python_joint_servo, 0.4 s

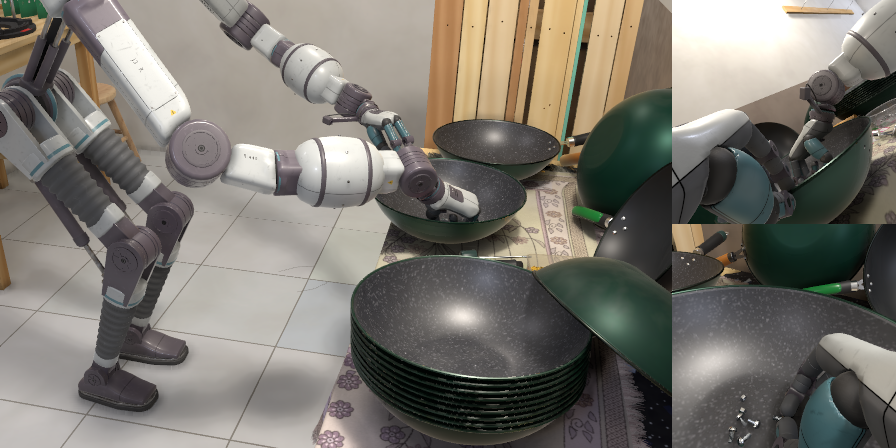R joints 67 13 -44 62 47 -43 19, 852 46 562, -12 42 -90, 97 23 -3, 0, tips 24 45 133, 27 68 135, 9 54 86. L joints 42 51 -41 97 -22 13 66, 699 195 656, 49 -46 -74, -54 51 -67, 0, tips 22 -55 151, 30 -72 154, 6 -73 154. Torso joints 393. Base. Camera 923 -1478 1347, -20 87 -46, 97 23 2
right.servo_j([1.169, 0.221, -0.768, 1.081, 0.818, -0.758, 0.336])
right.gripper.move(0.000)
right.move_thumb(0.024, 0.045, 0.133)
right.move_index(0.027, 0.068, 0.135)
right.move_middle(0.009, 0.054, 0.086)
left.servo_j([0.735, 0.884, -0.712, 1.686, -0.381, 0.225, 1.156])
left.gripper.move(0.000)
left.move_thumb(0.022, -0.055, 0.151)
left.move_index(0.030, -0.072, 0.154)
left.move_middle(0.006, -0.073, 0.154)
torso.move(0.393)
base.move(0.000, 0.000, 0.000)

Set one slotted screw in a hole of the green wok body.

right.servo_j([1.198, 0.246, -0.803, 1.125, 0.881, -0.847, 0.238])
right.move_thumb(0.024, 0.046, 0.132)
right.move_index(0.027, 0.067, 0.135)
left.servo_j([0.734, 0.883, -0.712, 1.684, -0.381, 0.228, 1.154])
left.move_thumb(0.024, -0.070, 0.145)
left.move_index(0.029, -0.056, 0.147)
left.move_middle(0.006, -0.067, 0.151)
